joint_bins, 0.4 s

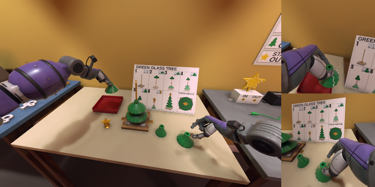R joints 80 68 -57 114 -122 38 -110, 555 -184 82, 8 61 -79, 99 -13 0, 22, tips 15 21 124, 15 73 125, 6 44 74, -10 40 66. L joints 115 50 -70 72 73 -49 61, 737 270 203, 27 -55 -79, -90 -44 0, 8, tips 16 -33 124, 16 -66 125, 6 -45 63, -10 -43 56. Torso joints 289. Base. Head 8 32. Camera 211 12 473, 84 12 -52, 14 -99 0

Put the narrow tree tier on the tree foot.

128 128 128 128 128 128 128 60 128 128 128 128 128 128 128 128 128 128 128 128 106 118 122 87 140 165 102 0 127 128 128 128 128 128 128 128 128 128 128 128 128 128 128 128 128 128
